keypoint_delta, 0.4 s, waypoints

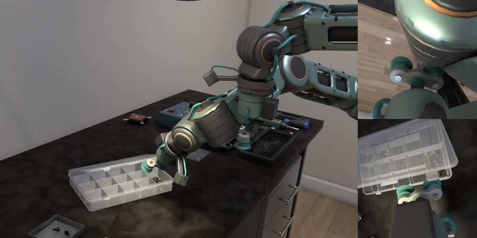R -29 459 908, -42 73 54, 83 6 56, 40. L 156 300 721, 0 100 2, 47 -1 88, 40. Camera 1297, 2 34 94, 100 -7 0

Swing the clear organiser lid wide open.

R473450539482454535483455534 L500500500
